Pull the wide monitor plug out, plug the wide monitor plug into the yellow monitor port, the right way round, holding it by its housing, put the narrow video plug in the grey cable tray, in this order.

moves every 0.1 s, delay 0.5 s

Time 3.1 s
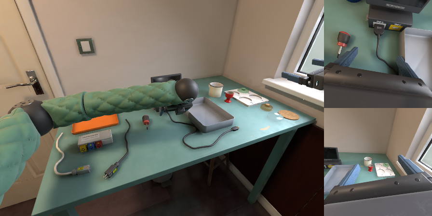C531 R627543392483507598592465518110e651649282 L513601406484579559597501526110e400568345

hold
L499498499
hold
hold
hold
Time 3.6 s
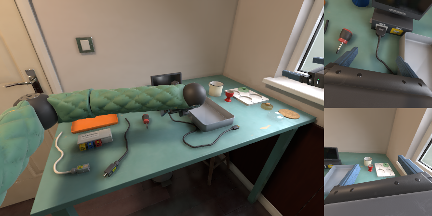C531 R627541392483507598592465518110e652648283 L514600405474572564593500537110e404563346

L499497498
hold
L498497498
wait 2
L503506502e507492502
L506514506e512484504
Re499501501 L509516508e515490504
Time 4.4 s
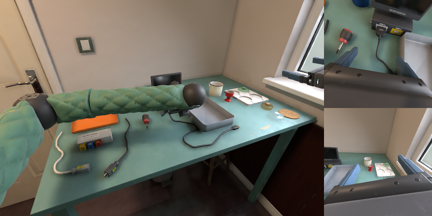C531 R627541392483507598592465518110e652648283 L514600405475572565593500537110e403563346

L510513507
L511506505
L511502504
L511499504
L512498504
